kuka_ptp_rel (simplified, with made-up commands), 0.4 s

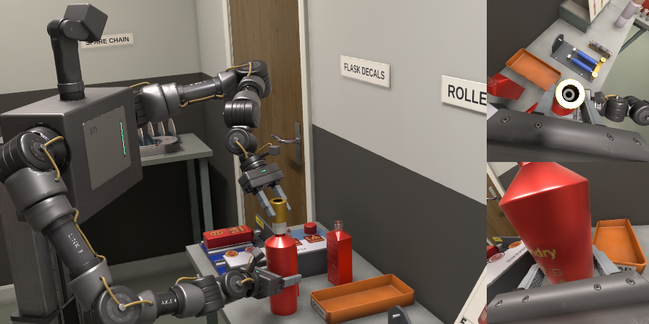R joints 30 13 -63 81 -7 -4 -148, 549 107 977, 49 85 -20, 87 -50 0, 77. L joints 101 31 -107 124 -52 -31 -39, 544 97 1163, 53 -36 -77, -56 -83 0, 43. Torso joints 910. Base. Camera 911 -1372 1738, -28 92 -28, 96 27 -7

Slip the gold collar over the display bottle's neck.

R: GRIP(70.1)
L: PTP_REL {A1 -1.49, A2 0.07, A3 -0.29, A4 -0.46, A5 0.90, A6 -1.17, A7 -1.33}
L: GRIP(38.5)
